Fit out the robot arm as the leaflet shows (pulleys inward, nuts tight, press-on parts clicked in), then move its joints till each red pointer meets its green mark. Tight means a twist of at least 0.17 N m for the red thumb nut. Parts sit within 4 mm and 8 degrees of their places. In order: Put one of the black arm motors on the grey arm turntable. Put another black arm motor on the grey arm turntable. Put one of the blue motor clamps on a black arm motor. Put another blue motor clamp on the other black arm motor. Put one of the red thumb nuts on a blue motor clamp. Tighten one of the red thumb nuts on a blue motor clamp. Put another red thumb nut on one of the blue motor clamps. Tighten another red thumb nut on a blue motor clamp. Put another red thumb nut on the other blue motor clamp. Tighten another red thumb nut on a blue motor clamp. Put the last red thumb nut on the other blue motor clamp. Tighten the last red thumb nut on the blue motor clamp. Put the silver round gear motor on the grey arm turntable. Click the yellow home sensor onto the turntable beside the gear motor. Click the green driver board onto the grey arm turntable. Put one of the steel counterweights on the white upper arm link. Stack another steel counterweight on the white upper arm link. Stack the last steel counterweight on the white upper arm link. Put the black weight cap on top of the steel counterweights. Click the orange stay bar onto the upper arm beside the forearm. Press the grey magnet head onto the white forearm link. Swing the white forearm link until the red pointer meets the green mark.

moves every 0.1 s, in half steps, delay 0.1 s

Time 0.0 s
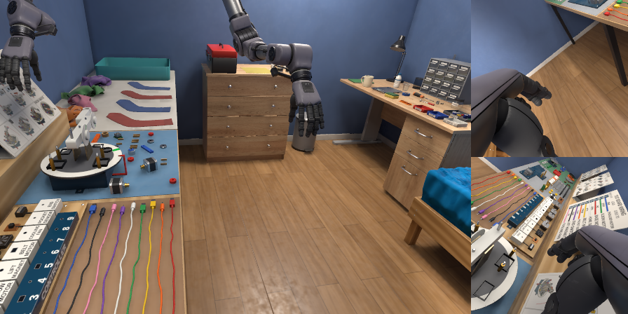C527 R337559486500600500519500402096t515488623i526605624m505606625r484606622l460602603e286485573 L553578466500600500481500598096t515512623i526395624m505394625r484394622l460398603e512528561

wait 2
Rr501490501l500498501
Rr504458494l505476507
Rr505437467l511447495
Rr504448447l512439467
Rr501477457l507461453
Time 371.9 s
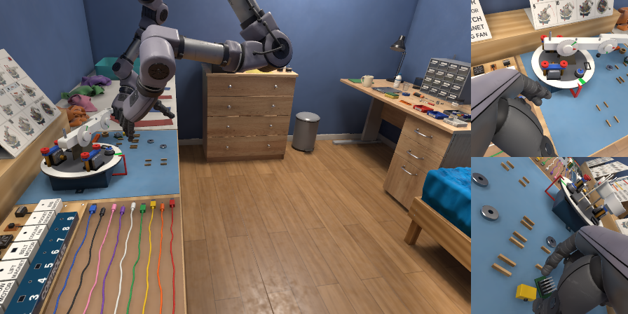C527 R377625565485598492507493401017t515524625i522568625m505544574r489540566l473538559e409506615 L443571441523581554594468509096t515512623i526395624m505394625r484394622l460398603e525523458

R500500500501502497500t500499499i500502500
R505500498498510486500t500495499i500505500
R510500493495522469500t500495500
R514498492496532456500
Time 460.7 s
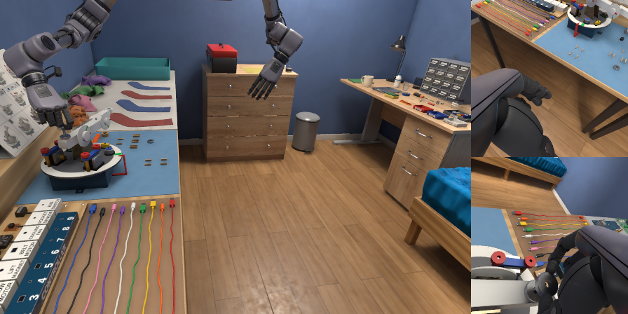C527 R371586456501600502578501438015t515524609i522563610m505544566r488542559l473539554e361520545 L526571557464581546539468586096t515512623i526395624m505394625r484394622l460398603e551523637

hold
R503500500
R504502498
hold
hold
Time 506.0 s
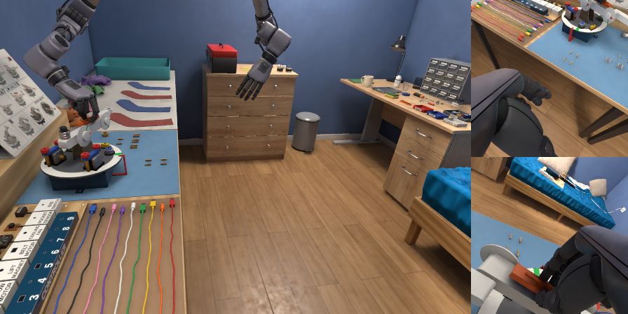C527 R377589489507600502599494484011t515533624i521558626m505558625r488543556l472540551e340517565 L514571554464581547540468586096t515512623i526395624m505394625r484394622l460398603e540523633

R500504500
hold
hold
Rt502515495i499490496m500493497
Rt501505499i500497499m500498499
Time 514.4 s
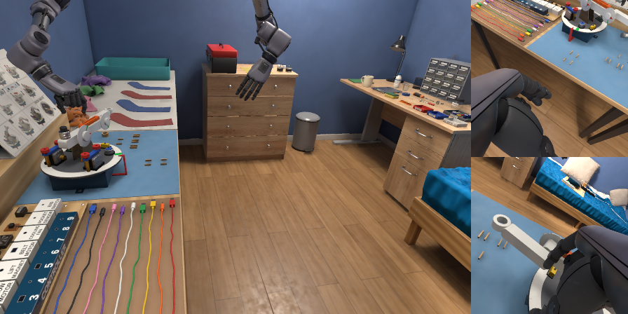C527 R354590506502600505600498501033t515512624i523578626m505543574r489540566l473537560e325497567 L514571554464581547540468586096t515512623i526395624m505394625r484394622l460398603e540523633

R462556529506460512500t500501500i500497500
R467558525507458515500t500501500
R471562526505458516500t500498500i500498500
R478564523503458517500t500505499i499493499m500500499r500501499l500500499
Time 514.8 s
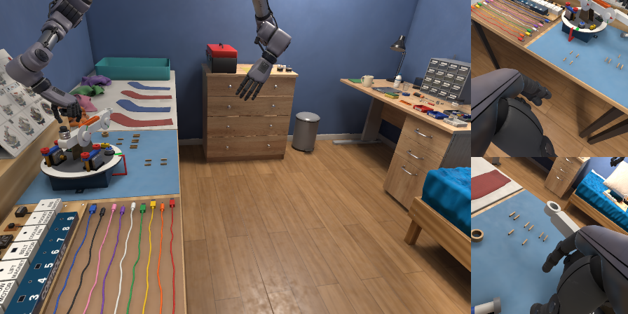C527 R345602512491599508595506531027t515517624i523574626m505543574r489540566l473537560e335511566 L514571554464581547540468586096t515512623i526395624m505394625r484394622l460398603e539523633

R481568523503458517500t500501500i500499500m500500501r500501500l500501500
R488570523501458516500t500502500i500502500m500500501
R495562521499462514500r500500501
R498552516501470513500i500502500
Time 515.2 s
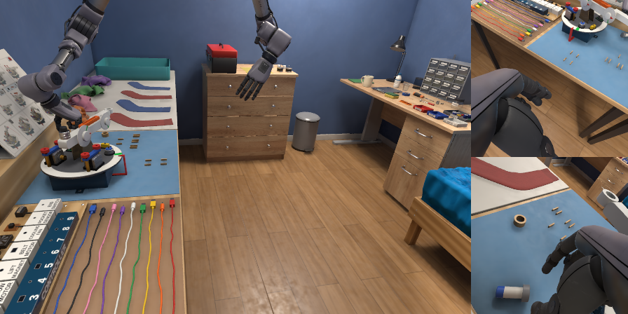C527 R341617518479598504580514559024t515519624i523573626m505543575r489541566l473538560e349524564 L514571554464581547540468586096t515512623i526395624m505394625r484394622l460398603e539523632

R501534508500482510500m500500499
R502514501498492506500
hold
hold
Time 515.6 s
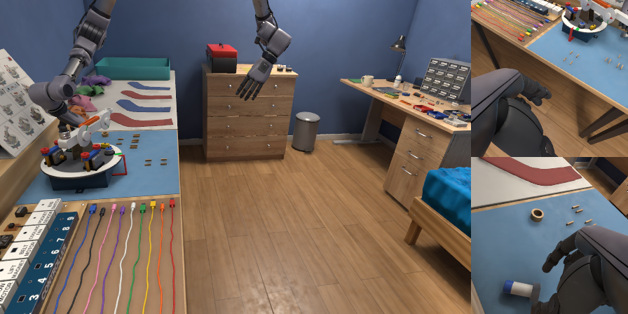C527 R340623519474596501571519568024t515519624i523574625m505543574r489540566l473538560e357529563 L514571554464581547540468586096t515512623i526395624m505394625r484394622l460398603e540523632

R501500498
R501510498
R500526497
R501534498
R501534498
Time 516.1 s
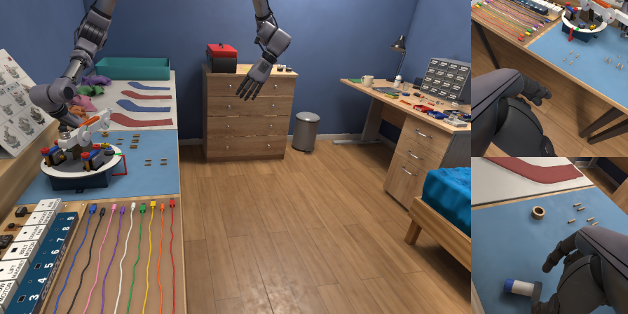C527 R340626519473596501571519568024t515519624i523574625m505543574r489540566l473538560e359531561 L514571554464581547540468586096t515512623i526395624m505394625r484394622l460398603e540523632

R500530500
R500522500
R500516500
hold
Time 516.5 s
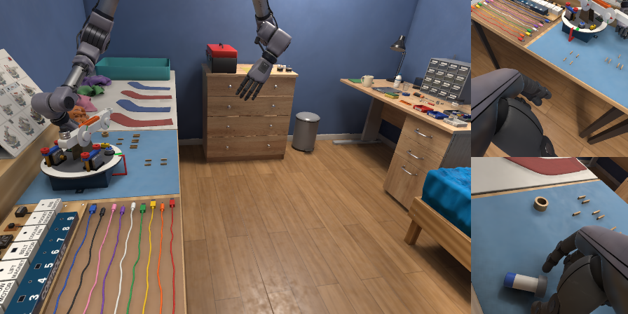C527 R340633519473596501571519568024t515519624i523574625m505543574r489540566l473538560e364532555 L514571554464581547540468586096t515512623i526395624m505394625r484394622l460398603e540523632

hold
Rt500502500i500499500
Rt500505500i500496500
hold
Rt500504500i500496500
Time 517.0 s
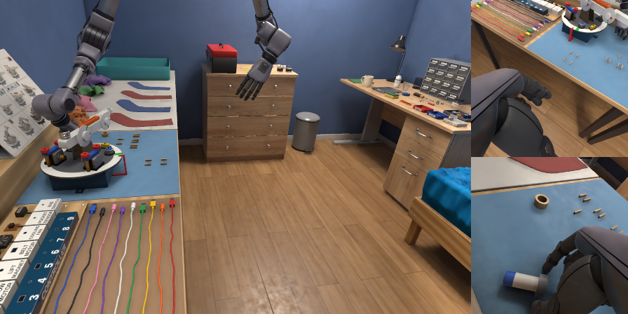C527 R340633519473596501571519568023t515520624i523573625m505543574r489540566l473538560e364532555 L514571554464581547540468586096t515512623i526395624m505394625r484394622l460398603e540523633

Rt500504500i500496500
Ri500496500
Rt500504500i500496500
Rt500504500i500496500
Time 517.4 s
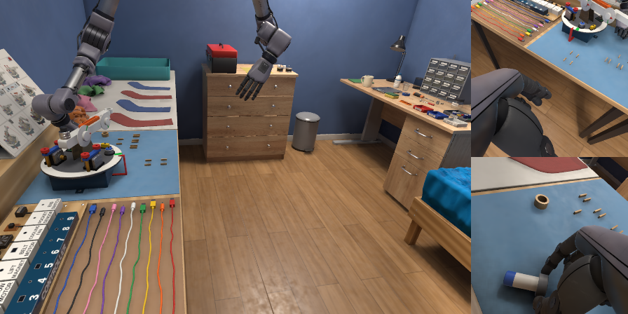C527 R340633519473596501571519568014t515526624i522567625m505543574r489540566l473538560e364532555 L514571554464581547540468586096t515512623i526395624m505394625r484394622l460398603e540523632

Rt500501500i500500501
Rt500504499i500495499r500500499l500500499
Rt500509497i499490496m500500497r500500497l500500497
Rt501513496i499485494
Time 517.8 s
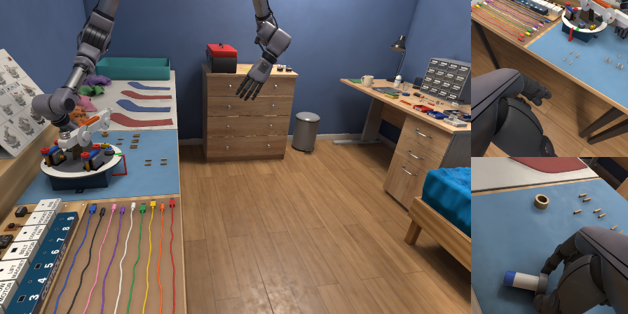C527 R340633519473596501571519568012t515527624i522566626m505543574r489540566l473538560e364532555 L514571554464581547540468586096t515512623i526395624m505394625r484394622l460398603e540523633

Ri499487496m500500497r500500497
Rt503514496m500500497r500500497l500500498
Rt503514497m500500497l500500498
Rt503513497i499487496m500500497r500500497l500500498
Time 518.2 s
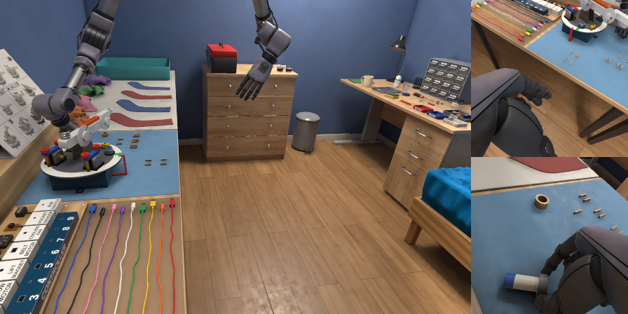C527 R340633519473596501571519568010t514528624i522564625m505544570r489540562l473538557e364532555 L514571554464581547540468586096t515512623i526395624m505394625r484394622l460398603e540523633

Rm500500497r500500497l500500498
R500496500
R498478499m500500497r500501497l500501498
R499458502500502500500
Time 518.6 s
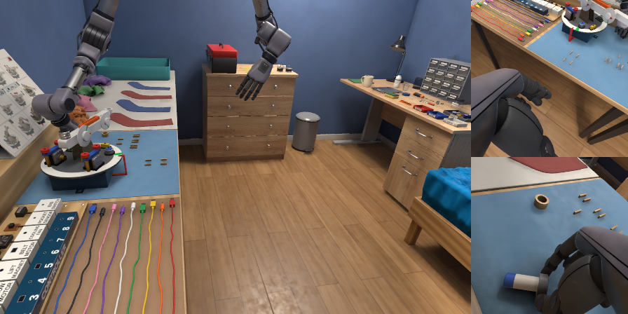C527 R340633519473596501571519568010t514529624i522564625m505544566r489540559l473538554e364532555 L514571554464581547540468586096t515512623i526395624m505394625r484394622l460398603e540523633

R503458510500516500500
R509472521501532498500m500501498r500501499l500501498
R516492532500548497500
R519508539498560499500
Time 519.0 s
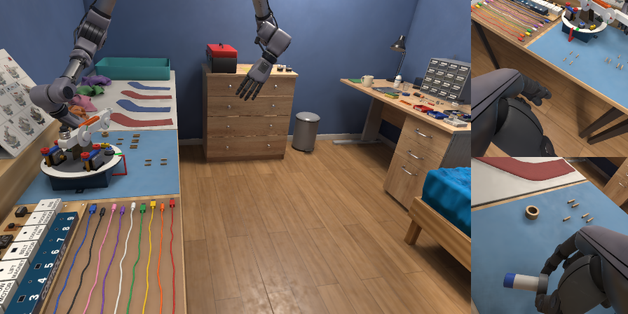C527 R341626520473596503577519561010t514529624i522564625m505544564r488541557l473539553e357529564 L514571554464581547540468586096t515512623i526395624m505394625r484394622l460398603e540523632

R519516541500564500500
R519518539501562498500
R513520527498544499500
R508522516498526499500
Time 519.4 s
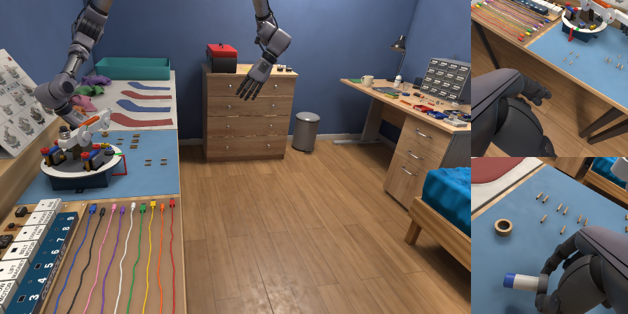C527 R345627529477596515596519523011t514529624i522564625m505545563r488542556l472540551e351525573 L514571554464581547540468586096t515512623i526395624m505394625r484394622l460398603e540523632

R507524508500514500500
R500524503500504500500
R500514500
R500504500
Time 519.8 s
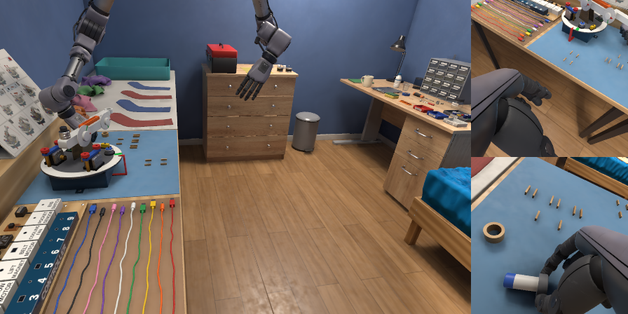C527 R347632532481596518598519505011t514529624i522564625m505545563r488542556l472540551e353527573 L514571554464581547540468586096t515512623i526395624m505394625r484394622l460398603e540523633

hold
hold
Rt503510498i499490497r500501500
Rt501503499i500496499r500501500
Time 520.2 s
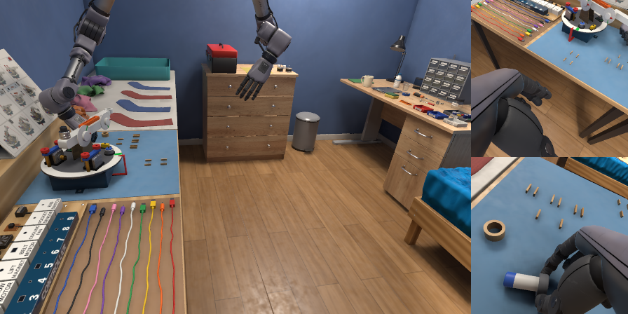C527 R347633532481596518598519505011t514529624i522564625m505545563r488542556l472540551e353527573 L514571554464581547540468586096t515512623i526395624m505394625r484394622l460398603e540523632

Rt500499500i500501500r500499500
Rr500499500
Ri500501500
Rt500499500i500501500
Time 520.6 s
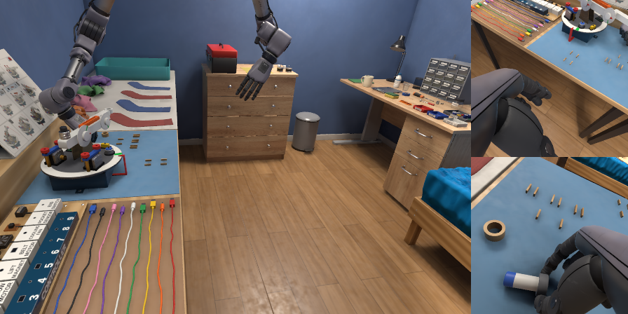C527 R347633532481596518598519505013t514527624i522566626m505545563r488542556l472540551e353527573 L514571554464581547540468586096t515512623i526395624m505394625r484394622l460398603e540523633

Rt500497500i500503500
Rt500494500i501506500m500499503r500499503l500499502
Rm500499507r500499505l500499504
Ri500503500m500498507r500498506l500499504
R500496500m500500506r500499506l500499505
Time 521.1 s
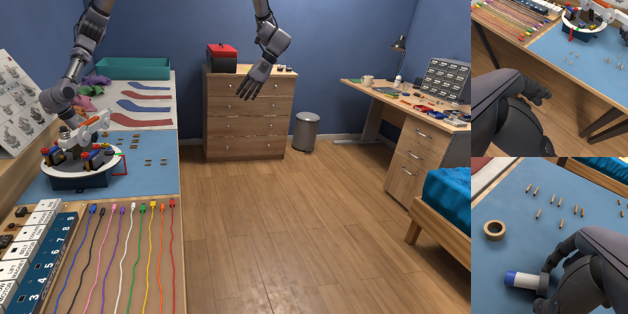C527 R347634532481596518598519505019t514523624i523570625m505544564r488541558l472539552e353527573 L514571554464581547540468586096t515512623i526395624m505394625r484394622l460398603e540523633

R500480500i500501500m500500505r500500505l500499504
R500462500t501500500r500500503l500499504
R499456502
R500460500
